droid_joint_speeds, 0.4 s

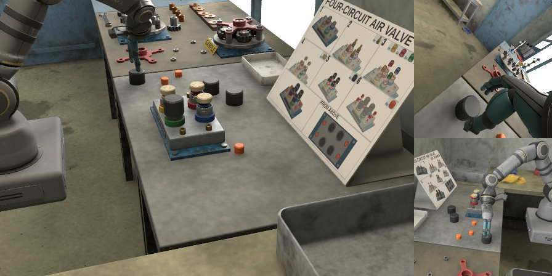R joints -6 28 32 97 24 41 -73, 405 332 60, 0 -1 -100, 0 100 -1, 66, tips 13 0 104, 20 79 105, 5 79 105. Torso joints 510. Base. Camera 253 -1029 562, 22 84 -49, 96 -27 -2

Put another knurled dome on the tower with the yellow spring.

[0.00, 0.05, 0.01, 0.03, 0.00, -0.07, -0.04, 0.32, 0.002, 0.016, 0.000, 0.001, -0.015, 0.000, 0.000, -0.014, 0.000, 0.000, 0.000, 0.000, 0.000]
